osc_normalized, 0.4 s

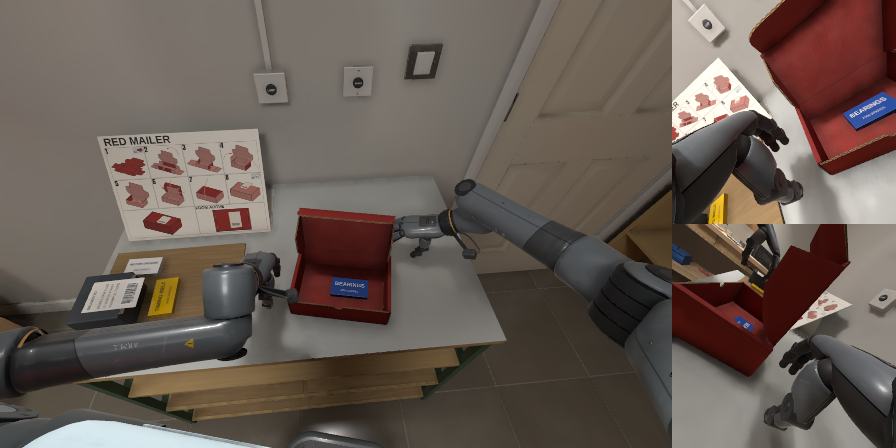R 615 -94 855, 2 26 -96, 8 96 26, 62, tips 17 8 124, 27 86 125, 6 86 125, -16 86 121. L 416 201 925, 0 0 -100, -98 -19 0, 57, tips 17 -10 124, 27 -84 125, 6 -84 124, -16 -84 121. Base. Head 9 50. Camera 126 11 1515, 64 10 -76, 15 -99 0

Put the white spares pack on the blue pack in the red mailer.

[0.000, 0.000, 0.000, 0.000, 0.000, 0.000, -0.29, 0.000, 0.000, 0.000, 0.000, 0.000, 0.000, 0.000, 0.000, 0.000, 0.000, 0.000, 0.000, 0.038, 0.444, 0.039, 0.008, 0.003, 0.420, -0.38, -0.001, 0.020, 0.000, 0.001, -0.021, 0.000, 0.000, -0.017, 0.000, -0.002, -0.024, 0.000, 0.000, 0.000, 0.000, 0.000, 0.000]
